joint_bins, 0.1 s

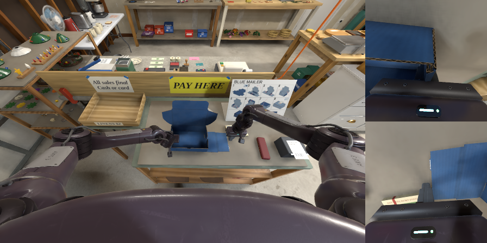R joints 57 45 -87 66 -61 -11 108, 498 -323 34, 0 2 -100, 3 100 2, 0. L joints 53 29 -99 85 -29 -49 120, 507 74 35, 51 -1 -86, 2 100 0, 9. Torso joints 873. Base. Head 0 55. Camera 127 -1 773, 57 0 -82, 0 -100 0

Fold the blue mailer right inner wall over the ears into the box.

128 128 128 128 128 128 128 0 128 128 128 128 128 128 128 20 128 128 128 128 128 128
